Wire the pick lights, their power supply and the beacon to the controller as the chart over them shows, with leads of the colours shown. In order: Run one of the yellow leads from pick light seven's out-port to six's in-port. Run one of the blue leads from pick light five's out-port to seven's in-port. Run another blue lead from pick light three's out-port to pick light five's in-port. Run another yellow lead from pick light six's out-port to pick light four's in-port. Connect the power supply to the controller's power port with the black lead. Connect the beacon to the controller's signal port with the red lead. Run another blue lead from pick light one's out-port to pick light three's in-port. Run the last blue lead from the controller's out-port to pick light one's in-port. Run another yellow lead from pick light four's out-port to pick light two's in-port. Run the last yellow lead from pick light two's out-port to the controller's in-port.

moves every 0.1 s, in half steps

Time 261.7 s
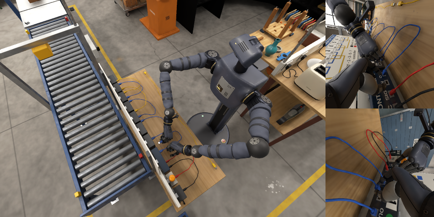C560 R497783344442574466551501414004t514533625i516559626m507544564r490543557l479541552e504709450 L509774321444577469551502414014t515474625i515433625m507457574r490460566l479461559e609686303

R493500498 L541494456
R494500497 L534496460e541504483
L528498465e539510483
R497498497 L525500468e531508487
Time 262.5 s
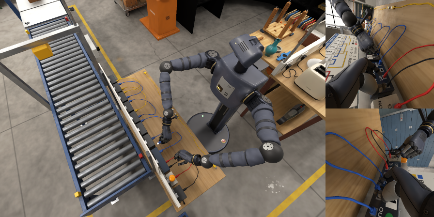C560 R495783343442574466551501414004t514533625i516559626m507544564r490543557l479541552e504708449 L521773306444577470551502414014t515474625i515433625m507457574r490460566l479461559e621687298

L500500500
hold
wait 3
L499498501
hold
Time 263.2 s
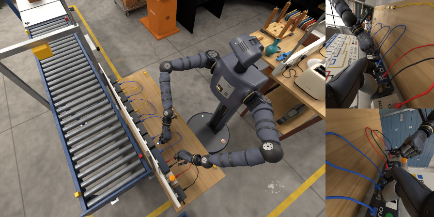C560 R494783343442574466551501414004t514533625i516559626m507544564r490543557l479541552e504708449 L521773306445577469551502414014t515474625i515433625m507457574r490460566l479461559e621687298

hold
hold
R490502501497500497500
R480502502494502494500t502509497
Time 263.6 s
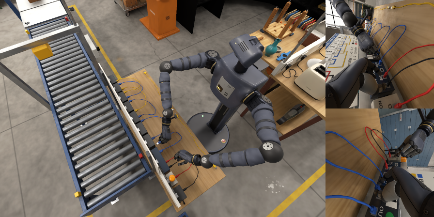C560 R493784343443574465551499414004t514533625i516559626m507544564r490543557l479541552e504708449 L521773306445577469551502414014t515474625i515433625m507457574r490460566l479461559e621687298

R479504501496504493500
R484502498496504493500
R493500498
hold
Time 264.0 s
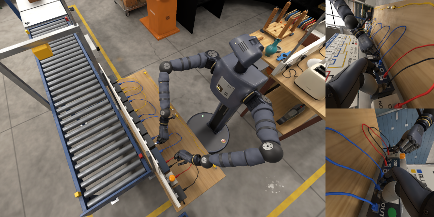C560 R490784343445576465549495413004t515533624i516559626m507544564r490543557l479541552e504709450 L521773306445577469551502414014t515474625i515433625m507457574r490460566l479461559e621687298

hold
hold
R497500500501496501500
R496500498503492503500
R494498497
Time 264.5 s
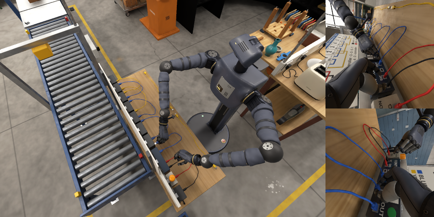C560 R490784343445575464552497414004t515533624i516559626m507544564r490543557l479541552e505707448 L521773306445577469551502414014t515474625i515433625m507457574r490460566l479461559e621687298

R493498496
R492500497
R492500497
hold
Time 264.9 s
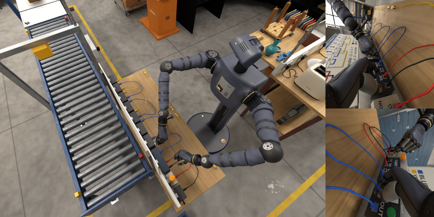C560 R488784342445575464552497415004t515533624i516559626m507544564r490543557l479541552e505705446 L521773306445577469551502414014t515474625i515433625m507457574r490460566l479461559e621687298

hold
Rt501511497i502490497
Rt500509498i501491498
Rt501513496i502488496
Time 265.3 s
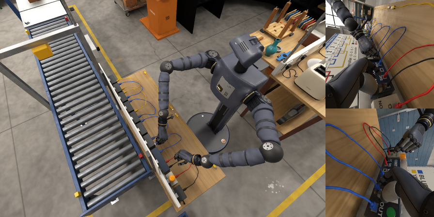C560 R488784342445575464552497415004t516533624i516559626m507544564r490543557l479541552e505705446 L521773306445577469551502414014t515474625i515433625m507457574r490460566l479461559e621687298

Rt501520493i503479492
Rt503530488i506470486
R494500497t504534484i507466482
R489500494t505537481i508463479m500500499r500500499l500501499
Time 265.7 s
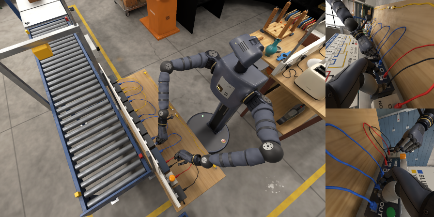C560 R488784342445575464552497415002t516535624i516559626m507544564r490543557l479541552e505705446 L521772306445577469551502414014t515474625i515433625m507457574r490460566l479461559e621687298

R483500494
R480500494t504536482 L499500499
R480502494m500501499
R478502494
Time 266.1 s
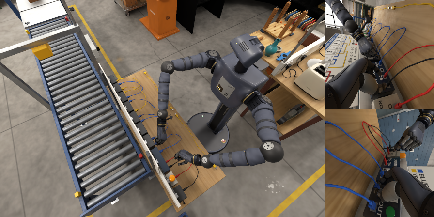C560 R487784341446576464553497415002t517535624i516559626m507545563r490543556l478542551e506703443 L522772306444577469551502414014t515474625i515433625m507457574r490460566l479461559e621687298

R473502495
R469502494
R470504492
R472502494
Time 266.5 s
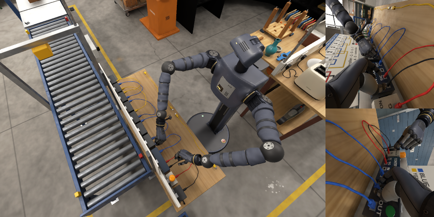C560 R486784340446576463553497415002t518535624i516559626m507545563r490543556l478542551e507702441 L522772306444577469551502414014t515474625i515433625m507457574r490460566l479461559e621687298

hold
hold
hold
R487502498501500501500
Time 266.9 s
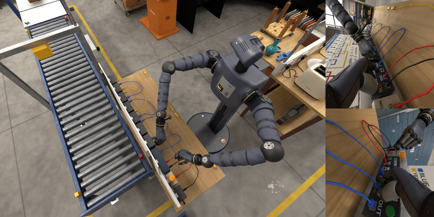C560 R485784340446576463553497415002t518535624i516559626m507545563r490543556l478542551e508702441 L522772307444577469551502414014t515474625i515433625m507457574r490460566l479461559e621687298

R499500501500500500500
R504500502
R507500504
hold
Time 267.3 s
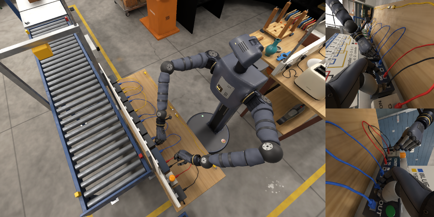C560 R486784341446576463553497415002t516535624i516559626m507545563r490543556l478542551e506702443 L521773306445577470551502414014t515474625i515433625m507457574r490460566l479461559e621687298

Rt504533484i507465481r500501499
Rt505536482i508462479
hold
Rt504528488i506470486
Rt501510497i502489496
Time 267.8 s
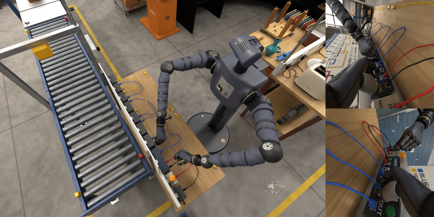C560 R486784341446576463553497415003t516535624i516559626m507545563r490544556l478542551e506703443 L521773306445577469551502414014t515474625i515433625m507457574r490460566l479461559e621687298

Rt500499500i500501500
Rt500498500i500502500
Rt500497500i500503500
Rt501497499i500503499
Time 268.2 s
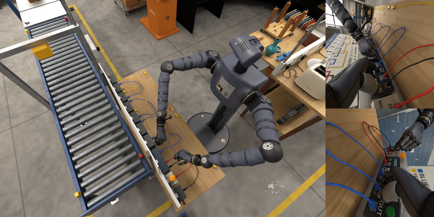C560 R487784341446576463553497415008t515531624i516562626m507545563r490544556l478542551e506703443 L521772306445577469551502414014t515474625i515433625m507457574r490460566l479461559e621687298

Rt500495500i499505499m500498504r500500503l501498503
Rt500497500i500503499m500499504r500498506l500499503
Ri500502500m500500506r500497507l501498505
Rm500500503r500499504l500499503
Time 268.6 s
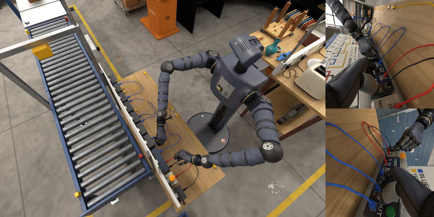C560 R487784341446576463553497415012t515528624i515566625m507544567r490541561l478540554e506703444 L521772306445577469551502414014t515474625i515433625m507457574r490460566l479461559e621687298

R503498503i500499500m500498505r500500502 L501498501500498500500
R511488509500502500500m499498504r500500502l500500502 L507492504500486500500
R519478515500506500500m499500505 L512486510499476501500
R525470523500516500500m500500502r500500502 L517482517499468501500
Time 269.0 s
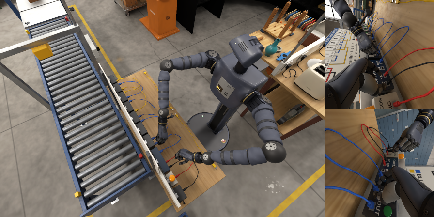C560 R489781343445576465550497414011t515528624i516566625m506543573r490541564l478540558e505703447 L523771307449577462561502421014t515474625i515433625m507457574r490460566l479461559e624686298

R526470530501524501500t500498500i500502500m500501502r500499502l500500502 L516480520500464500500
R522470534501528501500 L515480522500464500500e508488503
R516470537500528500500 L512484524497464500500e503496500
R510474546500528500500 L509484527497464500500e497508497
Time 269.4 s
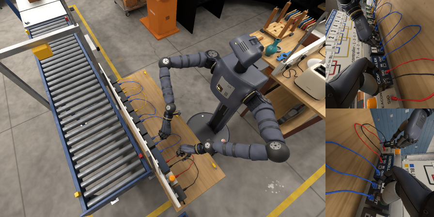C560 R493774352439576477531497405014t515526624i516567625m506543574r490540566l478540559e503707457 L526767312461577449580502441014t515474625i515433625m507457574r490460566l479461559e626684298

R506474552501530501500 L512486527499464499500e493516496
R501478559501530501500l501499500 L509488530500464500500e482522498
R495478568501528501500 L506490533499462501500e470522501
R487480579500528500500 L503490535497462500500e456520506
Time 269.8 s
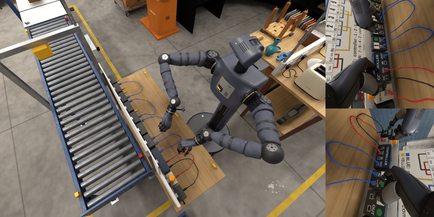C560 R493769366435575492510498401014t515526624i516568625m506543574r490540566l479539559e502707466 L529764318476576440594502465014t515474625i515433625m507457574r490460566l479461559e623688297

R479484586500528500500 L500492538497464500500
R472488593503528500500e503488567 L499494540499466499500
R468488597503526500500e508486570 L496496540499466499500
R464490598501524501500e512492577 L495496538497468500500
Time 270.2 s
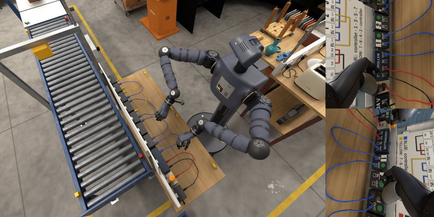C560 R487766387434575505490498401014t515526624i516568625m506543574r490540566l479539559e502705481 L529763326493576435600501490014t515474625i515433625m507457574r490460566l479461559e609689302

R462492597501522501500e516498578 L495500535497472500500
R458494595503520500500e521498580 L492500535499474501500
R457496594501518499500e526502583 L492502532500476500500
R457496591500518500500e529502580 L491500531499478499500
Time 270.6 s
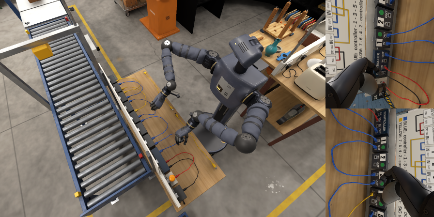C560 R477765408436575515476498403014t515526624i516568625m506543574r490540566l479539559e507705499 L528763333505576435600501509014t515474625i515433625m507457574r490460566l479461559e597690309

R458498589501516501500e532502574 L489502529499480499500
R460500582503514500500 L489504527500482500500
R461500575501512499500 L492504524500484500500
R464498567500510500500 L492504521499488501500
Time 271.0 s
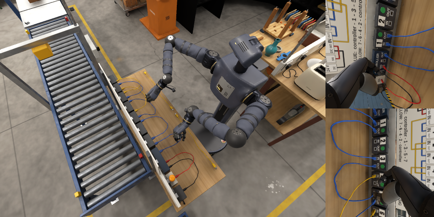C560 R469765426438575522466499406014t515526624i516568625m506543574r490540566l479539559e514706514 L526764339514575436597501522014t515474625i515433625m507457574r490460566l479461559e588691316

R469498560501510501500 L492504518499490501500
R472500552501508501500 L493502515499490499500
R476500542500506500500 L494502514500492500500
R487500524500504500500 L497502508500496500500
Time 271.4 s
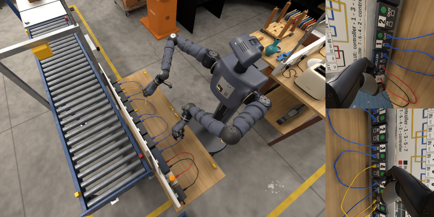C560 R464765436439575525461499408014t515526624i516568625m506543574r490540566l479539559e520708522 L525764342518575436596502528014t515474625i515433625m507457574r490460566l479461559e583693320

R496500507
hold
hold
hold
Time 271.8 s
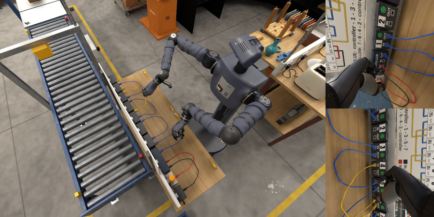C560 R463765437439575526461499408014t515526624i516568625m506543574r490540566l479539559e520708522 L525764343518575436596501529014t515474625i515433625m507457574r490460566l479461559e582693321

hold
B499500503
B497500511
B493500523
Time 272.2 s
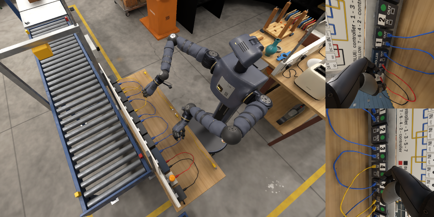C560 R463765435438575525462499408014t515526624i516568625m506543574r490540566l479539559e520708521 L526764342519575436595501530014t515474625i515433625m507457574r490460566l479461559e584693320

B489500535
R506496497 L506498497 B485499546
B481499556
R503498497 L504498499500498500500 B479499563
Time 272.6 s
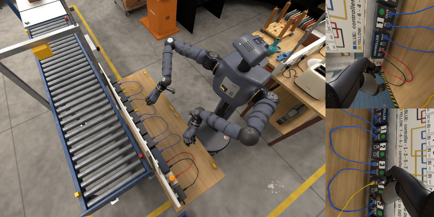C560 R469765417436575516474499403014t515526624i516568625m506543574r490540566l479539559e514708510 L544764332527575440591501542014t515474625i515433625m507457574r490460566l479461559e605693319

B477499569
L500500500 B475498575
R500500500 B474498578
B475498577
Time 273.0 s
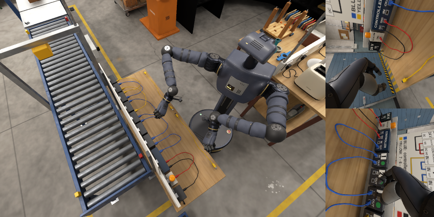C560 R488765385434575500499499400014t515526624i516568625m506543574r490540566l479539559e507708488 L581764322542575449577501564014t515474625i515433625m507457574r490460566l479461559e638693323

R503498500 B475498575
B476498572
R499500501 B478498566
B480499559
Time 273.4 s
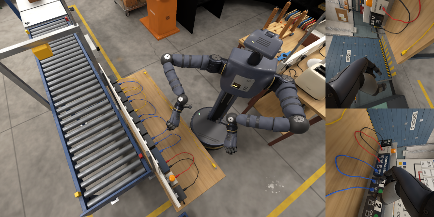C560 R507765364435575487518499402014t515526624i516568625m506543574r490540566l479539559e506708467 L610764320551575457563501578014t515474625i515433625m507457574r490460566l479461559e670693334

B483499550
R497500503 B486499541
L497500500 B490499531
B494500518
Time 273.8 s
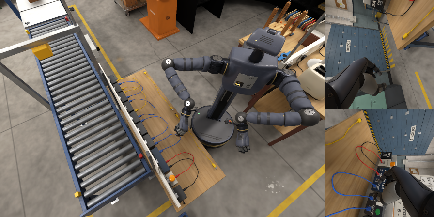C560 R521765353437575479531499405014t515526624i516568625m506543574r490540566l479539559e508708455 L630764323556575464553501585014t515474625i515433625m507457574r490460566l479461559e687693344

R497502500
R496502501 L494500500500502500500 B500500496
B500500487
L499500501500500500500 B500500477
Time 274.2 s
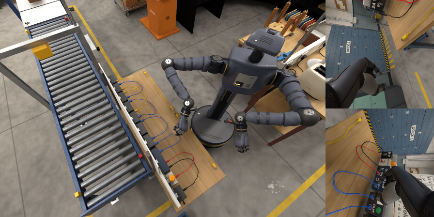C560 R520765354437575479530499405014t515526624i516568625m506543574r490540566l479539559e508708456 L629764323555575464554501584014t515474625i515433625m507457574r490460566l479461559e687693344

B500500468
B500500460
R497500503 L497500500 B500500452
L497500500 B500500445
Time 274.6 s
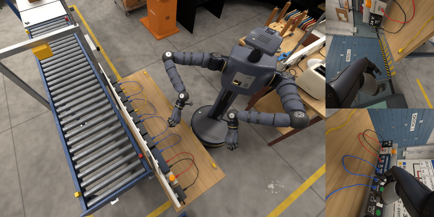C560 R507765373435575488517499401014t515526624i516568625m506543574r490540566l479539559e509708473 L610764327550575457565501576014t515474625i515433625m507457574r490460566l479461559e673693341

B500500438
L500498503 B500500433
R500500503500502500500 L500498503 B500500428
B500500424
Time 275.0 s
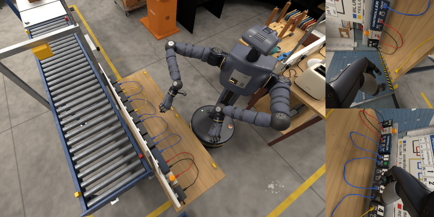C560 R494765400434575500499499400014t515526624i516568625m506543574r490540566l479539559e514708501 L587764337541575448577501564014t515474625i515433625m507457574r490460566l479461559e649693338

B500500421
B500500419
L500500500 B500500418
R501498501 B500500419
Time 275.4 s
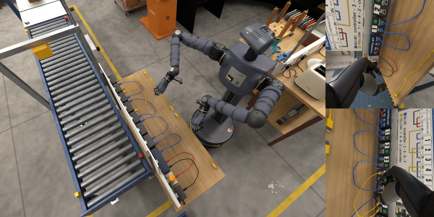C560 R484765445436575519471499404014t515526624i516568625m506543574r490540566l479539559e529708532 L556764358526575439592501540014t515474625i515433625m507457574r490460566l479461559e620693342

B500500420
B500500422
B500500424
B500500429
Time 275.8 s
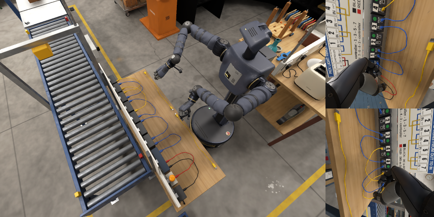C560 R485765483442575533450499414014t515526624i516568625m506543574r490540566l479539559e550708559 L536764382511575435598501518014t515474625i515433625m507457574r490460566l479461559e593693352

B500500434
B500500440
R500500497 B500500446
B500500454
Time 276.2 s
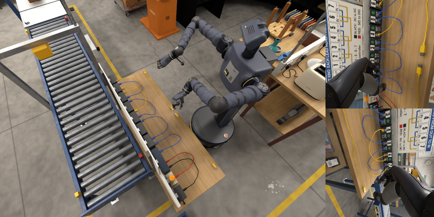C560 R492765512449575542435499424014t515526624i516568625m506543574r490540566l479539559e570708575 L524764403499575434600501500014t515474625i515433625m507457574r490460566l479461559e575693364

B500500462
R500498497 L502500496 B500500471
B500500479
R499498496 B500500488
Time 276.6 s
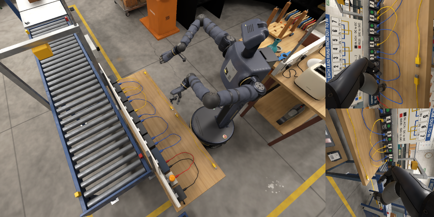C560 R497765524453575546429499429014t515526624i516568625m506543574r490540566l479539559e581708582 L520764414494575434600501492014t515474625i515433625m507457574r490460566l479461559e566693372

R499500496500498500500
hold
R501500499 L501500499
hold
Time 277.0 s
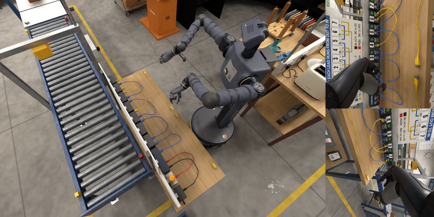C560 R497765524452575546430499429014t515526624i516568625m506543574r490540566l479539559e582708583 L520764414494575434600501492014t515474625i515433625m507457574r490460566l479461559e566693372

hold
hold
R484500498500504500500 L498506507500488500500
R465502498500508500500 L497514514500478500500
R442508497500508500500 L495526521500476500500
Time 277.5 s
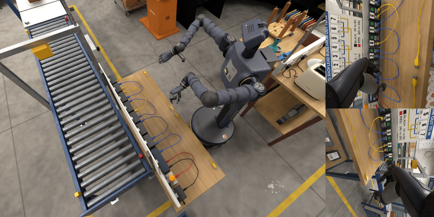C560 R494765524454575547428499431014t515526624i516568625m506543574r490540566l479539559e579708581 L520766415499575434600501500014t515474625i515433625m507457574r490460566l479461559e564695376

R426514498500508500500 L495534527499476499500
R414520496500510500500 L496540534499474499500
R405524496501510501500e433502445 L500544538500472500500
R407532495501510501500e434506439 L505546537500474500500
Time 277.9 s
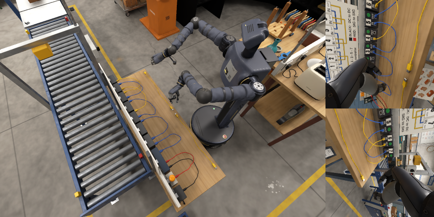C560 R478768523457575550424500436014t515526624i516568625m506543574r490540566l479539559e566708571 L520773421511575434599501517014t515474625i515433625m507457574r490460566l479461559e560704388

R414540496501508501500e442512439 L503546533500474500500e495570549
R428548497500508500500 L505546528500474500500e498582538
R441552496500508500500 L505544523500474500500e502574537
R456554497501508501500 L504538516500476500500e505562534
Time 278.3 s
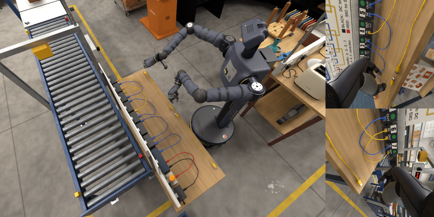C560 R459779523462575554419500442014t515526624i516568625m506543574r490540566l479539559e555712558 L522784429526575439592500539014t515474625i515433625m507457574r490460566l479461559e559719397

R472554499501508501500 L504538510500478500500e508558526
R483550500500506503500 L503534506500482500500e506544524
R492544500500506503500 L500528503500486500500
R497534500 L492522500499492501500
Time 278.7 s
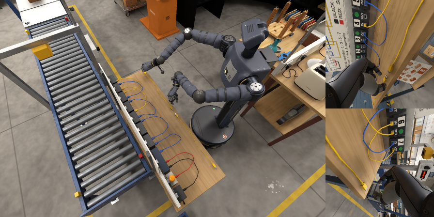C560 R455790523464574556416500446014t515526624i516568625m506543574r490540566l479539559e551718551 L522791430535574443586500552014t515474625i515433625m507457574r490460566l479461559e561729402

R499524499500500500500 L480516497e505518511
R500514500 L470510495e507520510
R500506500 L463506493e507516510
R500504500 L466504494e504514513
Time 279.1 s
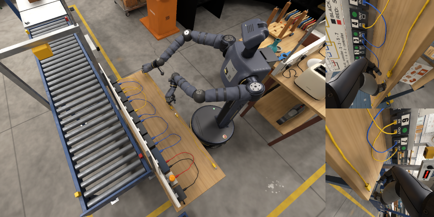C560 R455794523464574556416500446014t515526624i516568625m506543574r490540566l479539559e550720550 L516794429535574443585500553014t515474625i515433625m507457574r490460566l479461559e562733406

L473502495e504510510
L484500498
L496500498
R501500499
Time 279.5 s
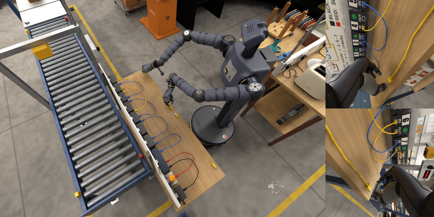C560 R455794523464574556416500446014t515526624i516568625m506543574r490540566l479539559e550721550 L512794429535574443585500553014t515474625i515433625m507457574r490460566l479461559e562734407

hold
hold
hold
R498514504 L504514496501500499500e506516492
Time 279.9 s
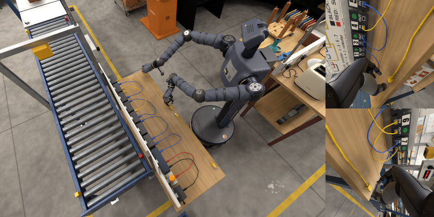C560 R455794522464574556416500446014t515526624i516568625m506543574r490540566l479539559e550721550 L512794429535574443585501553014t515474625i515433625m507457574r490460566l479461559e562734407

R498530507 L509530489e509532489
R498538504500502500500 L507538487
R499534501 L504536493
R500528503 L503530497
